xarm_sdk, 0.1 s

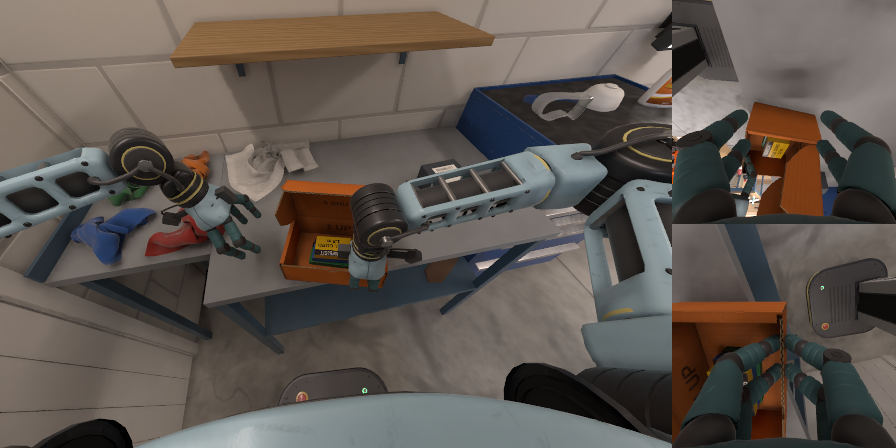R 331 -86 62, 7 -1 -100, -98 20 -7, 0, tips 18 -7 130, 19 6 130, -19 6 130, -19 -7 131. L 427 151 123, 3 -37 -93, 100 8 0, 75, tips 19 46 131, 19 -46 131, -19 -46 131, -19 46 131. Base. Head -6 52. Camera 128 -7 516, 61 -6 -79, -10 -99 0
right.set_servo_cartesian([331.3, -86.5, 61.8, -176.0, 0.0, -101.5])
right.set_gripper_position(0)
right.move_thumb(18.4, -6.8, 129.7)
right.move_index(18.6, 6.0, 130.3)
right.move_middle(-18.6, 6.0, 130.2)
right.move_ring(-18.6, -6.8, 130.7)
left.set_servo_cartesian([426.8, 150.5, 122.5, 179.9, 22.0, 94.6])
left.set_gripper_position(572)
left.move_thumb(18.6, 45.8, 130.7)
left.move_index(18.6, -45.6, 131.3)
left.move_middle(-18.6, -46.1, 130.9)
left.move_ring(-18.6, 45.9, 130.8)
base.move(0.0, 0.0, 0.0)
head.move(-6.0, 52.0)

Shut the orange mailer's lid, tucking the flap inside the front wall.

right.set_servo_cartesian([340.1, -86.9, 62.5, -176.1, 0.0, -98.5])
right.set_gripper_position(3)
right.move_thumb(18.4, 11.1, 119.8)
right.move_index(18.6, -22.2, 111.6)
right.move_middle(-18.6, -21.3, 111.7)
right.move_ring(-18.6, 22.3, 111.2)
left.set_servo_cartesian([426.6, 150.5, 122.5, 179.9, 22.1, 94.6])
left.set_gripper_position(576)
left.move_thumb(18.6, 45.3, 130.7)
left.move_index(18.6, -45.0, 131.3)
left.move_middle(-18.6, -46.0, 131.0)
left.move_ring(-18.6, 46.3, 130.8)
